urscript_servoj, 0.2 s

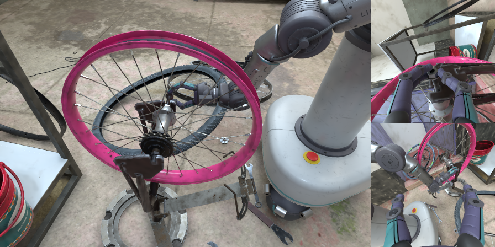R joints 133 53 25 125 23 -21 -15, 301 -89 674, 18 87 -47, 93 -31 -22, 83, tips 0 -50 96, 8 49 97, -8 49 97. L joints 63 -10 5 47 16 77 -31, 471 123 470, 99 15 1, -4 31 -95, 9, tips 0 11 96, 8 -6 95, -8 -11 96. Torso joints 18. Camera 360 595 877, 11 -68 -73, -99 -15 -1
servoj([2.3149, 0.9323, 0.4280, 2.1797, 0.3949, -0.3698, -0.2665]) # right
rq_move(0) # right
set_thumb([0.000, -0.050, 0.096]) # right
set_index([0.008, 0.049, 0.097]) # right
set_middle([-0.008, 0.049, 0.097]) # right
servoj([1.1068, -0.1817, 0.0843, 0.8217, 0.2806, 1.3472, -0.5455]) # left
rq_move(228) # left
set_thumb([0.000, 0.011, 0.096]) # left
set_index([0.008, -0.006, 0.095]) # left
set_middle([-0.008, -0.011, 0.096]) # left
set_torso([0.018])

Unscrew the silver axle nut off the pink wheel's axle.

servoj([2.3148, 0.9332, 0.4278, 2.1798, 0.3945, -0.3700, -0.2671]) # right
servoj([1.0983, -0.1886, 0.0871, 0.8053, 0.2873, 1.3478, -0.5569]) # left
rq_move(255) # left
set_thumb([0.000, 0.005, 0.093]) # left
set_index([0.008, -0.006, 0.096]) # left
set_middle([-0.008, -0.005, 0.094]) # left
